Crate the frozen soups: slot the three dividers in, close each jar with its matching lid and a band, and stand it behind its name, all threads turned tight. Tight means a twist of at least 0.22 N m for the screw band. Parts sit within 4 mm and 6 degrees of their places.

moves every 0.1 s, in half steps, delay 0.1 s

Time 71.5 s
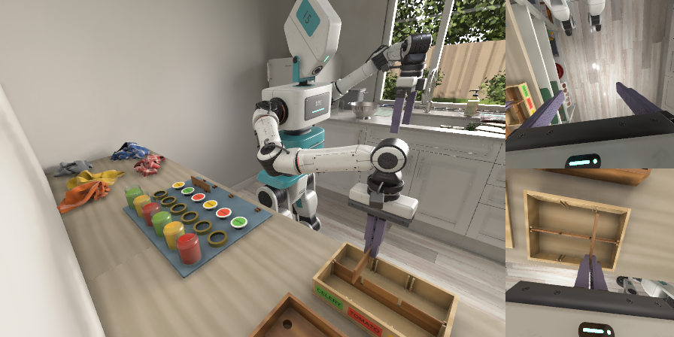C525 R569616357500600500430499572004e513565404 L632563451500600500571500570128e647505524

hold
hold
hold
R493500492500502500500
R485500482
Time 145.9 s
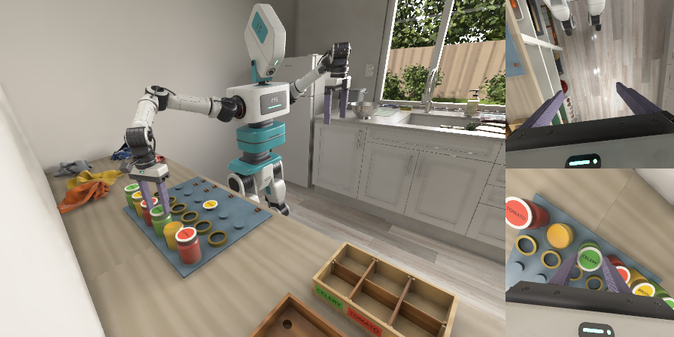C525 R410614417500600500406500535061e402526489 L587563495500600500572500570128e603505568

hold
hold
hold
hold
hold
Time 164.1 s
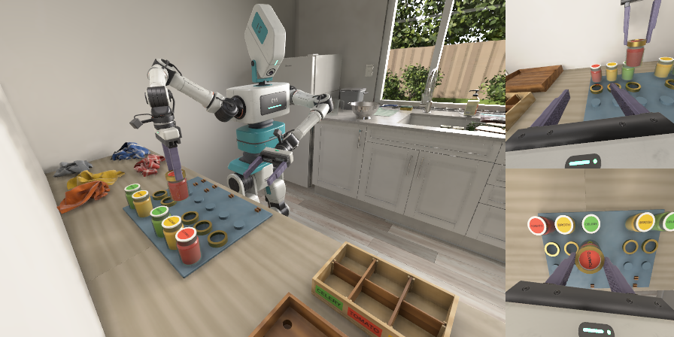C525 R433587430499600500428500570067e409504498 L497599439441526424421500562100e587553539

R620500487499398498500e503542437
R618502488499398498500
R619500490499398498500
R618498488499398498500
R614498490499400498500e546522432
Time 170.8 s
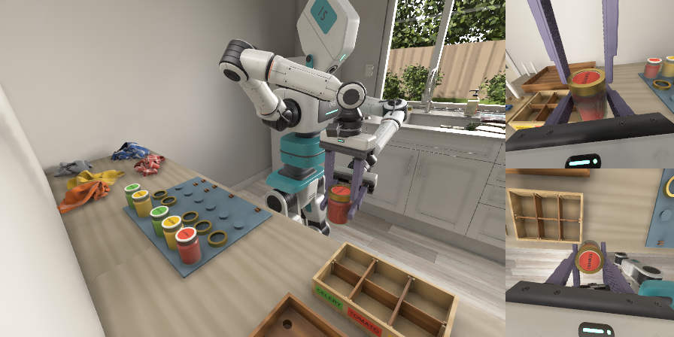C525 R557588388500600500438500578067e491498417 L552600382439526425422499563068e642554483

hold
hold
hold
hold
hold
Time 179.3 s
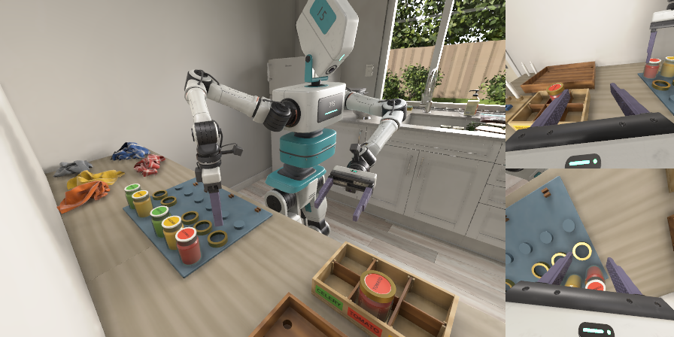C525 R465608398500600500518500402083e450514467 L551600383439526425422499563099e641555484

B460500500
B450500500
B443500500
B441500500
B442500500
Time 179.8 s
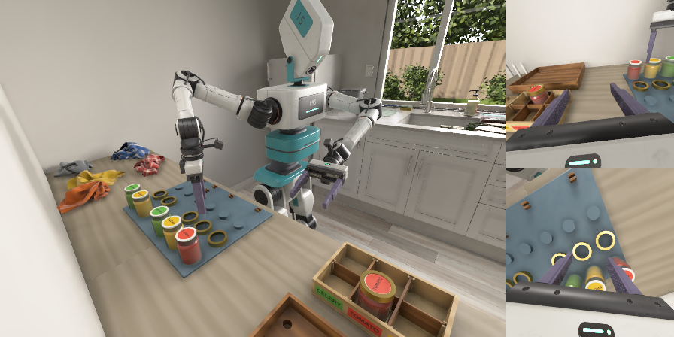C525 R446608418500600500518500402083e431514487 L531600404439526425422499563099e621555504

B446500500
B454500500
B465500500
B479500500
B492500500
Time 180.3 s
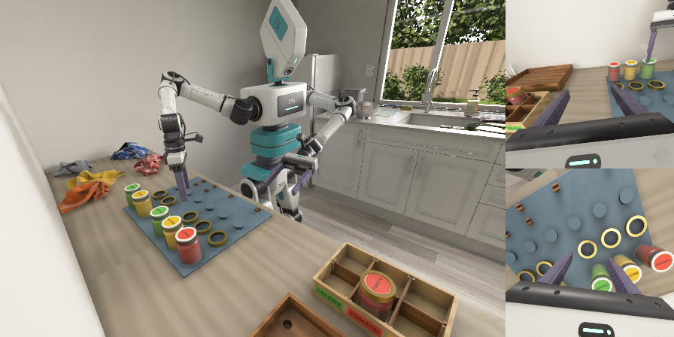C525 R429608435500600499518499402083e415514504 L515600421439526425422500563099e605554521

hold
hold
hold
hold
hold
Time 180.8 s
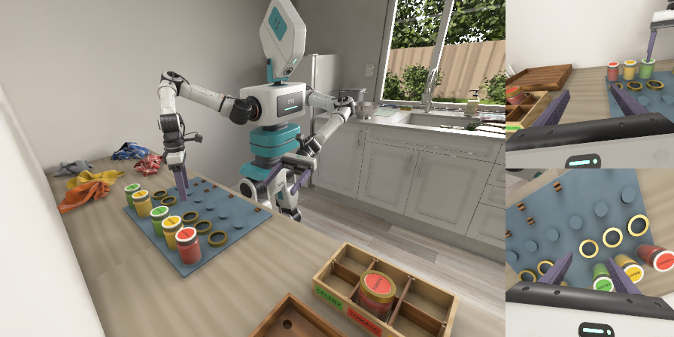C525 R430608435500600500518500402083e415514504 L515600420439526425422499563099e606554521

hold
R500520500
R498542501
R500568500
R500586500
R498588501
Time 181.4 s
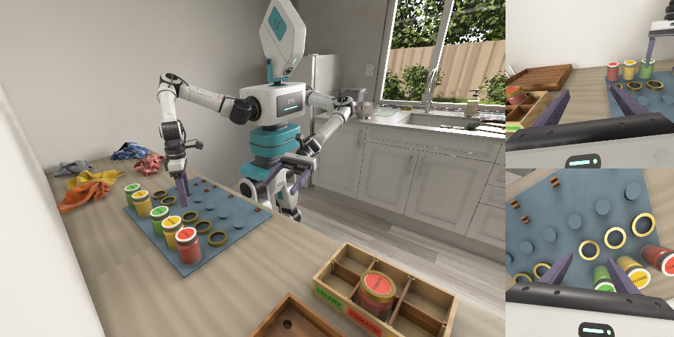C525 R430620435500600500518500402083e413518499 L515600420439526425422499563099e605554521

R498580501
R498558501
R500536500500498500480e496518484
R500518500
hold
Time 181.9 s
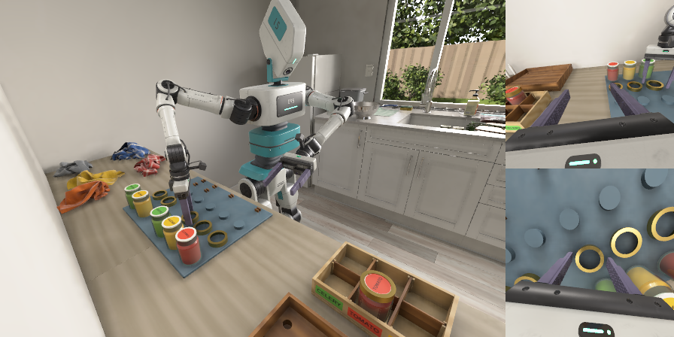C525 R429636435500600500519500402083e412523492 L515600420439526425422499563099e605554521

hold
R500500500
hold
R500500500500500500494
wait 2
R500484500500492500500
R500464500500482500500
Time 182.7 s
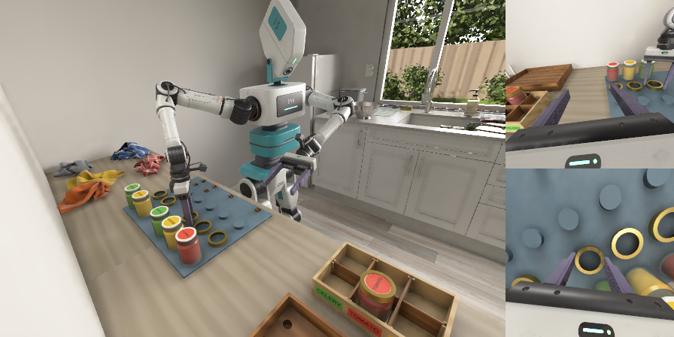C525 R429635435500600500521500402067e413522493 L515600420439526425422499563099e605555521

R498438501500468500500
R497414499500456500500
R496392495500446500500e501484547
R487388488500438500500e501492536
R456426459500434500500e496512495
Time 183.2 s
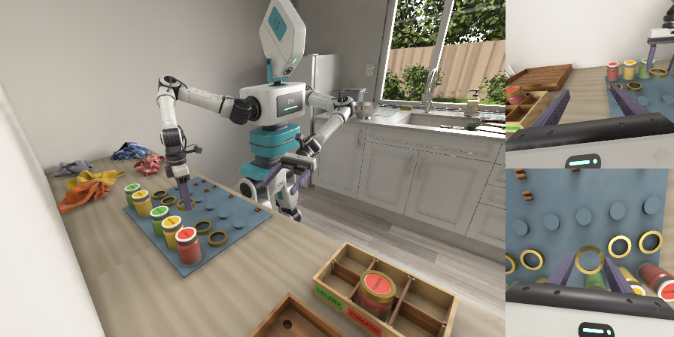C525 R428614434500600499556499417067e413518504 L515600420439526425422499563099e605555521

R427474430503436501500e491532454
R422500423501440502500
R434508436499448503500
R459512462499460503500
R483518485499470503500
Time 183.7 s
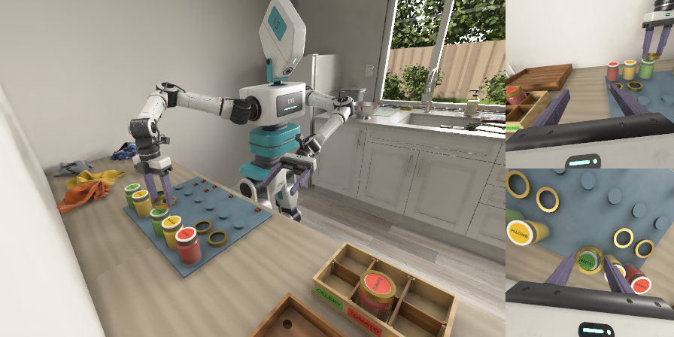C525 R411608418500600500593500462067e412526491 L515600420439526425422499563099e605554521

R496514495498484501500
R499506498
R500502500500500500500
hold
hold
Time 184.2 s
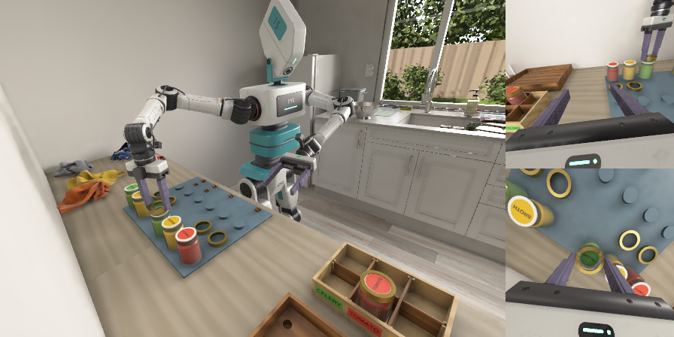C525 R411610417500600500595500469067e411527491 L515600420439526425422499563099e605555521

hold
R500508500
R500516500
R500520500
R498518501
hold
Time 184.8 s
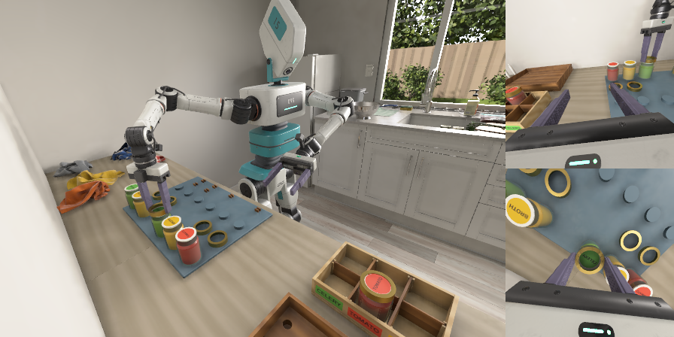C525 R411614417500600499595500469067e411527491 L515600420439526425422499563099e605555521

R500502500
hold
hold
R498504501501524502500
R498504501503550501500
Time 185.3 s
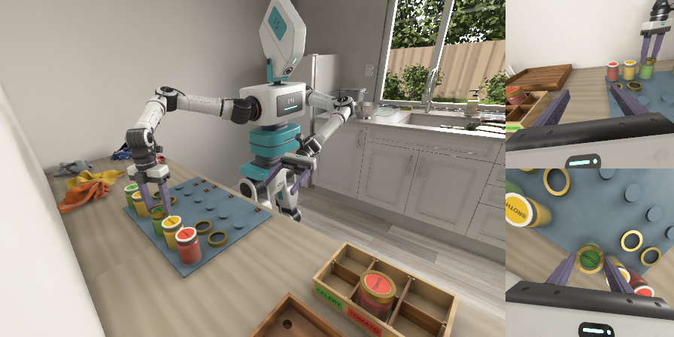C525 R410614417500600499593500462067e411527490 L516600420439526425422499563099e605555521

R498506501502576499500
R498506501500594500500e505490496
R498506501501602502500
R498506501500604500500
R498506501500606500500
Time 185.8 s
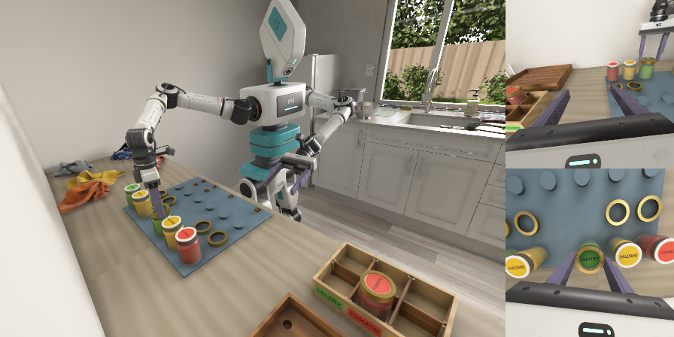C525 R410615417500600500532500405067e413523489 L516600420439526425422499563099e605554521

R500506500500606500500e506486493
R500506500500604500500
R500506500499604498500
R500506500500604500500
R500506500500606500500
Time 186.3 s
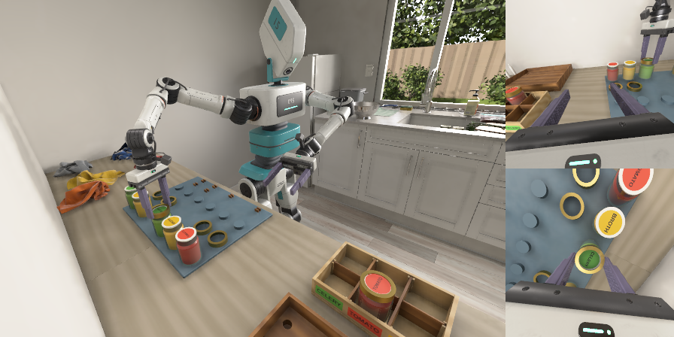C525 R410615418500600500438500422067e416518487 L516600420439526425422499563099e605555521

R500506500500606500500
R500506500500604500500
R500506500500604500500e513482490
R502506499500606500500
R502506499500606500500
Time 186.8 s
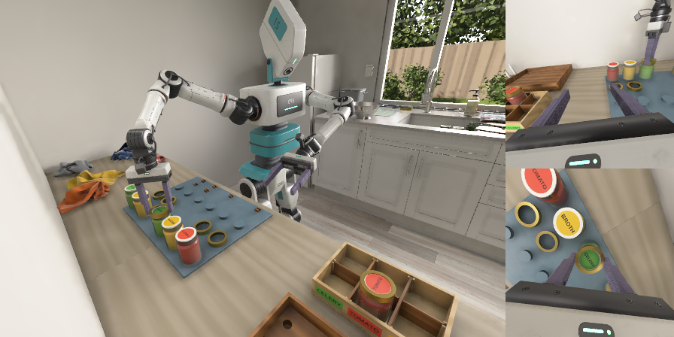C525 R411615418500600500401500511067e420512483 L516600420439526425422499563099e605555521

R502504499500604500500
R502504499500604500500
R501504497500604500500
R501506497498604501500
R499506498498606501500e521482483
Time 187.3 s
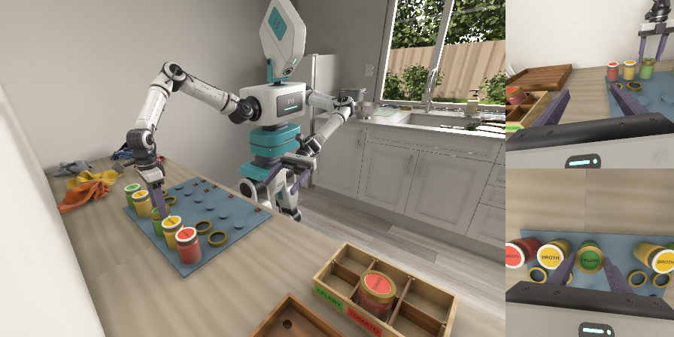C525 R411615418499600500455500589067e427505478 L516600420439526425422499563099e605554521

R499504498499606498500
R501504497499604498500
R501504497498604501500
R501504497500606500500
R499506498500606500500
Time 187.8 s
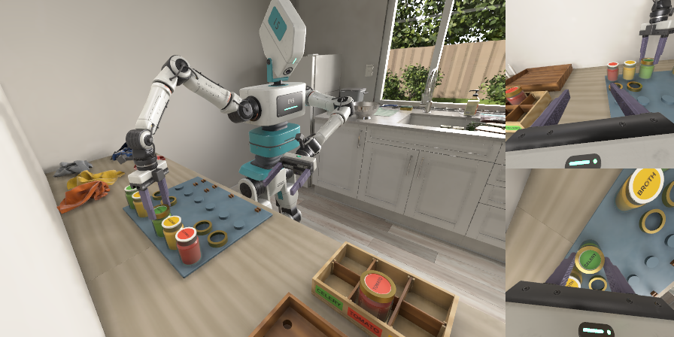C525 R411615418500600500551500586067e434501471 L516600420439526425422499563099e605554521

R499504498500602500500
R499504498500586500500
R499504498500566500500
R502504499500538500500
hold
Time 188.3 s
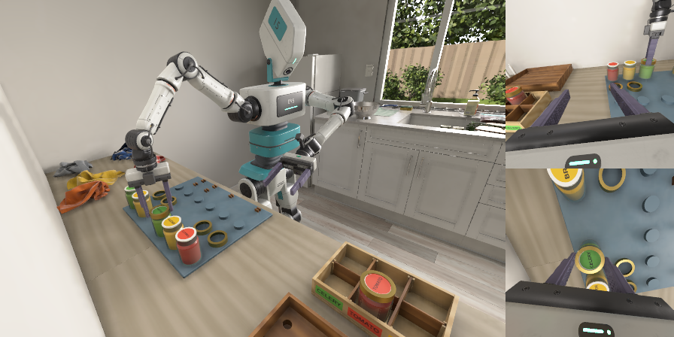C525 R410615417500600500594500533067e441499466 L516600420439526425422499563099e605554521

R502504499500502500500
hold
R502502499500498500500
R500492500500488500500
R502474499500476500500
R502446499499458503500e494478535
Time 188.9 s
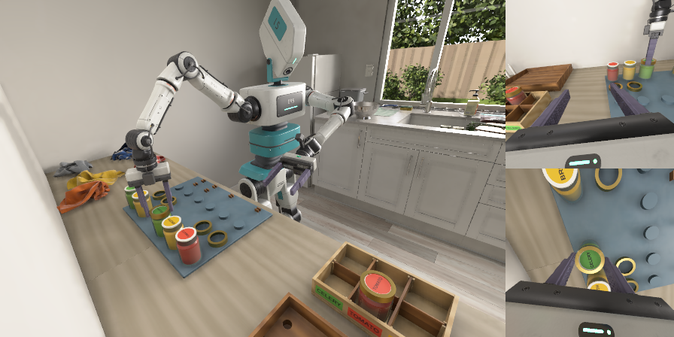C525 R411615417500600500592500538067e441498467 L515600420439526425422499563099e605555521

R506422498499438503500e493472548
R510400498500420500500e494470556
R518392497500408500500e495472558
R543414496500402500500e496478551
R572446493500398500500e492488540
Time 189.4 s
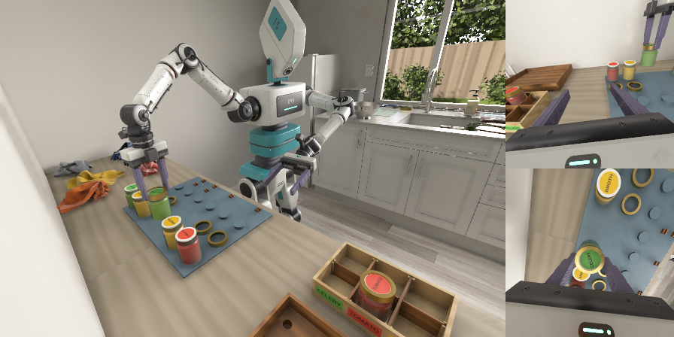C525 R414591417499600500545500589067e439491481 L515600420439526425422499563099e605555521

R598476492502398499500e466514535
R614494490501398497500e437546525
R619500485499398498500e437560503
R618498484499400498500e464548480
R621500485501400497500
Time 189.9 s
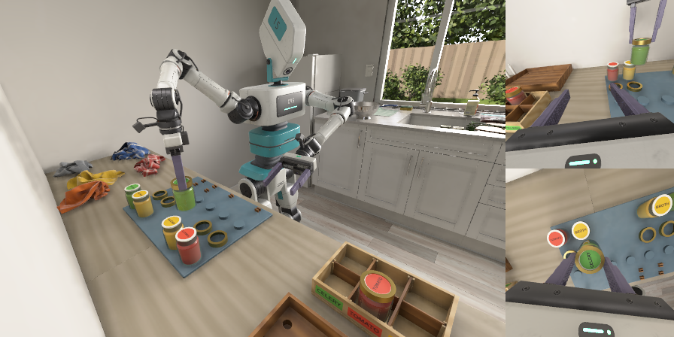C525 R443587414498600500449499586067e428500483 L515600420439526425422499563099e605555521

R622502487501398497500
R622502487499398498500
R622500487499400498500
R622500488501400497500
R622502488501398497500
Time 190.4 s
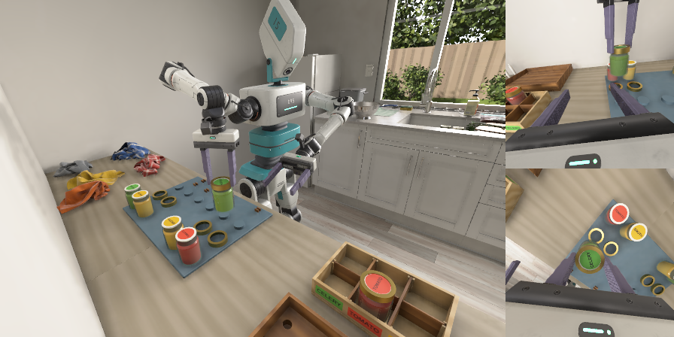C525 R477587410498600500400498505067e432509465 L515600420439526425422499563099e605554521

R618500488501398497500
R614498494501400497500e558506441
R599498512500400496500e552492462
R582498532499398496500
R563498551499398498500
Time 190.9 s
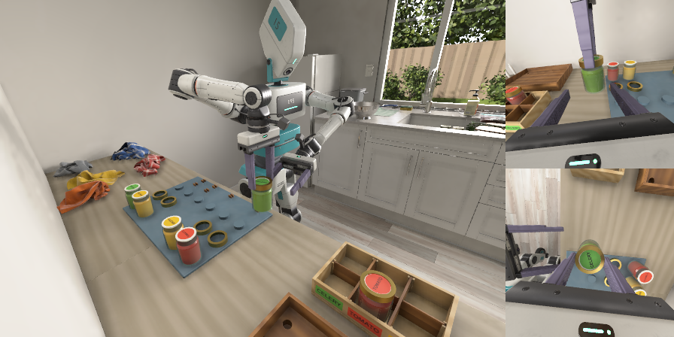C525 R506589411499600500440499420067e445512451 L516600420439526425422499563099e605554521

R553498559502400499500
R545498555502410499500
R538498547502424499500
R527498535502446499500
R517498521500466500500 L500500500500500500460
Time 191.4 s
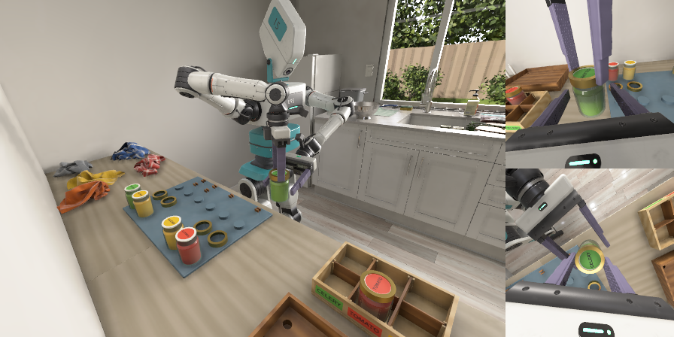C525 R519589425499600500520500402067e449510449 L515600420439526425422499563099e605554521

R508498510499484498500 L500500500500500500460
L500500500500500500460
R500498500 L498500501500500500460
L498500501500500500460
L501498502500500500490
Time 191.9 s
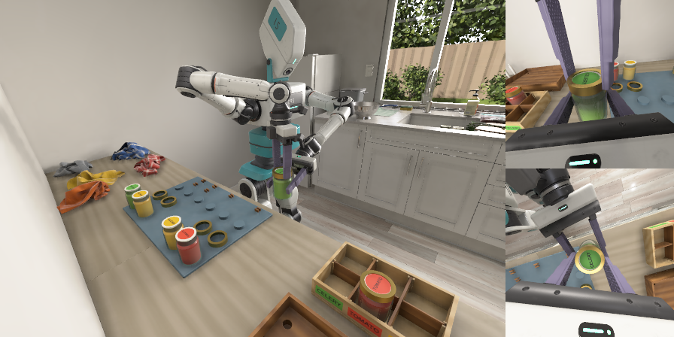C525 R520589426500600500531500405067e449511449 L515600420439526425422499563068e605555521

L501498502500500500490
L500498500500500500490
L498500501
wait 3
R500498500500528500500
R500498500500556500500
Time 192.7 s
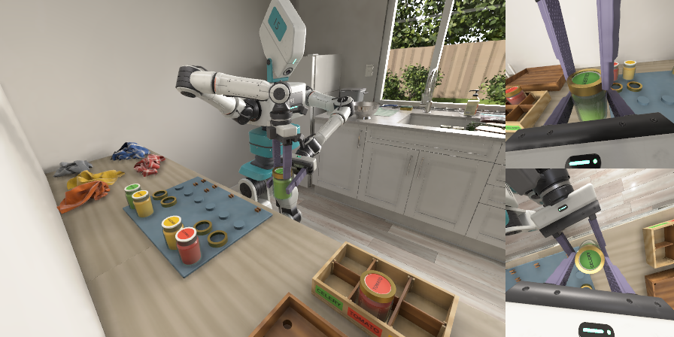C525 R520589427500600500528500404067e450510449 L515600420439526425422499563068e605555521

R501498502500576500500
R501498502500590500500
R503498501500594500500
R503498501500596500500e509478512
R501498502500596500500
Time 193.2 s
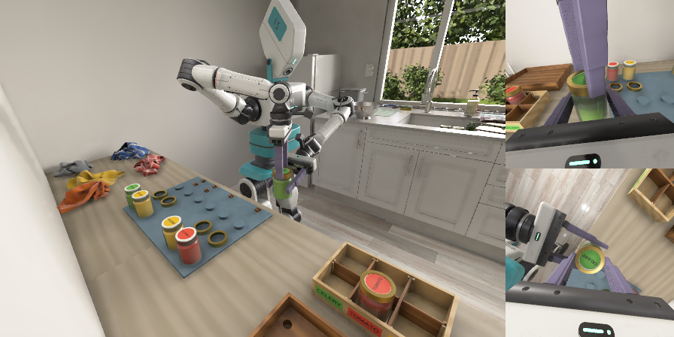C525 R520589427499600500451500413067e452504452 L516600420439527425422499563068e605554521

R501500502499596498500
R503498501499596498500
R503498501500596500500e514480509
R502498499500596500500e509488505 L500498500
R502500499500594500500e502498499
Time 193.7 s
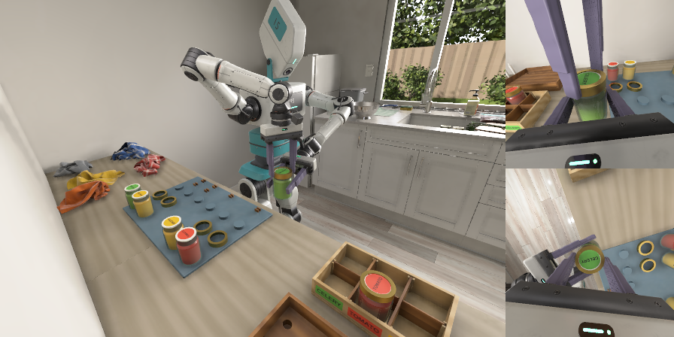C525 R521589427499600500401499487067e456497455 L516600420439526425422499563068e605554521

R502498499499594498500e500500500
R502500499499594498500e500500500
R502498499500582500500e503498501
R503498501500568500500e499504496
R503500501499550498500
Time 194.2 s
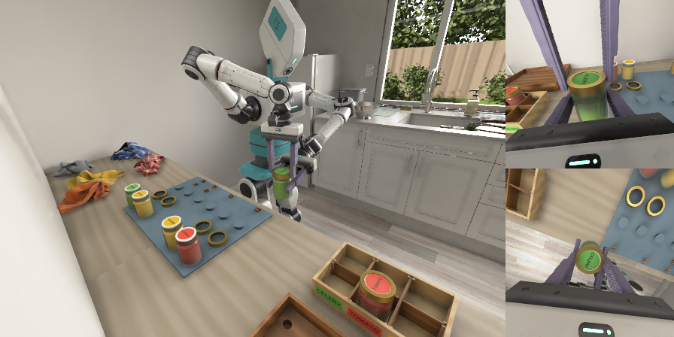C525 R521589427499600500423499564069e456497455 L515600420438526426423499564068e606555521

R500500500499532498500
R500500500499516498500
hold
hold
R502500499
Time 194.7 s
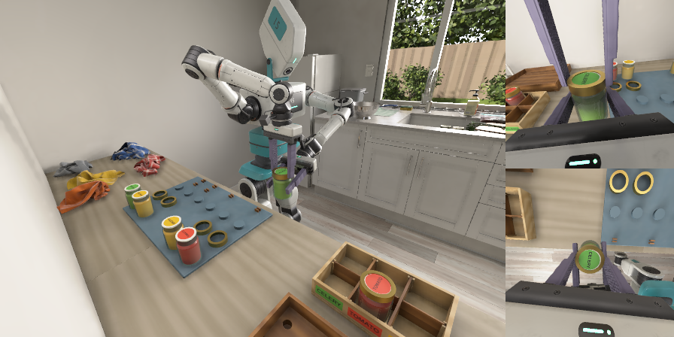C525 R521589427499600500438499578067e456497456 L515600420438526426423499564068e606556521

B502500500
B510500500
B525500500
B539500500
B545500501
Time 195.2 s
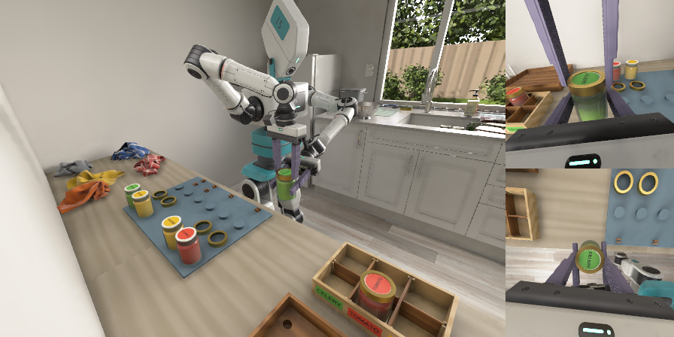C525 R527589420500600500438500578067e463497448 L522600414438526426423500564068e613556514

B542500501
B531500500
B514500500
hold
hold
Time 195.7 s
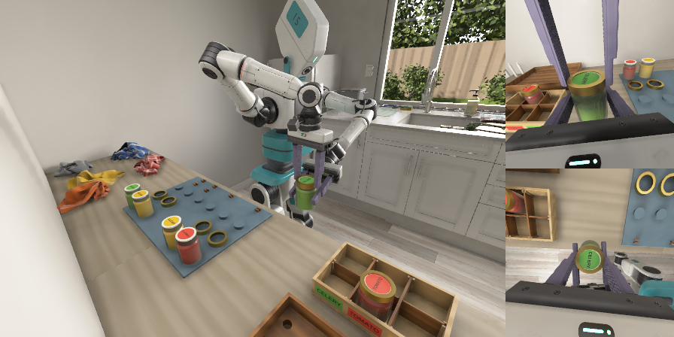C525 R538590409499600500437499578067e473497438 L532600403438526426423499564068e622556504

hold
hold
hold
hold
R500496500500500500500 L500500500500500500531
